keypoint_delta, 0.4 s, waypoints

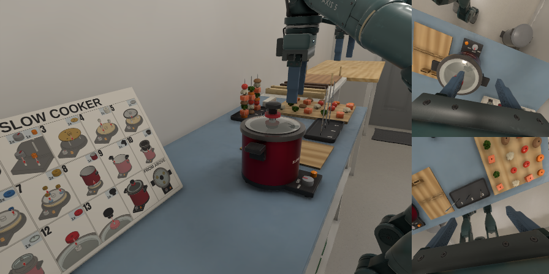R 503 113 995, 0 100 0, 70 0 71, 110. L 190 137 559, -1 100 0, -46 -1 -89, 70. Base. Camera 399, -2 38 92, 100 4 0

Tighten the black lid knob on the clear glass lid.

R500500500 L516489441499500497504499505 B500500500
